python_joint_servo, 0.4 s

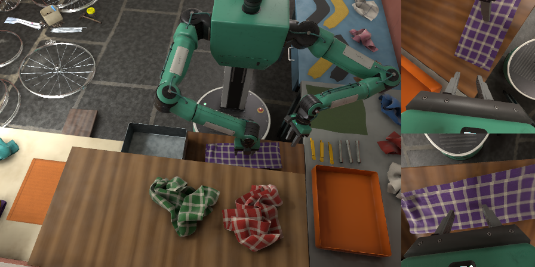R joints 88 9 -107 93 -94 72 -102, 521 59 40, 1 0 -100, -13 99 0, 68. L joints 52 70 -65 137 56 -74 -5, 459 267 103, 38 -15 -92, -89 -34 -31, 40. Torso joints 582. Base. Camera 1091 -61 1277, -46 -7 -88, -14 99 -1
right.servo_j([1.537, 0.155, -1.874, 1.630, -1.635, 1.261, -1.777])
right.gripper.move(0.068)
left.servo_j([0.904, 1.217, -1.134, 2.386, 0.986, -1.293, -0.093])
left.gripper.move(0.040)
torso.move(0.582)
base.move(0.000, 0.000, 0.000)

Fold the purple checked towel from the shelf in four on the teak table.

right.servo_j([1.509, 0.138, -1.887, 1.599, -1.653, 1.242, -1.780])
right.gripper.move(0.071)
left.servo_j([0.903, 1.218, -1.134, 2.386, 0.986, -1.292, -0.094])
